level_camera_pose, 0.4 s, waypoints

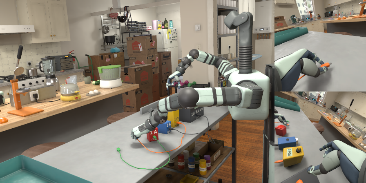R 217 343 1731, -4 93 -36, -99 1 13, 43, tips 12 1 104, 13 77 106, 5 37 62, -9 34 56. L -49 531 1364, -28 77 58, 90 0 43, 2, tips 13 -29 104, 13 -49 105, 5 -37 53, -8 -36 46. Base. Camera 573, -1 20 98, 100 7 0
R554586683496593464401501513043t500500500i500500500m500500500r500500500 L488633591472577558590500543002t500500500i500500500m500500500r500500500 B500500500

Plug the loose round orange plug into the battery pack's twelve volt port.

L502625581486577562598500522000t502490497i502510497
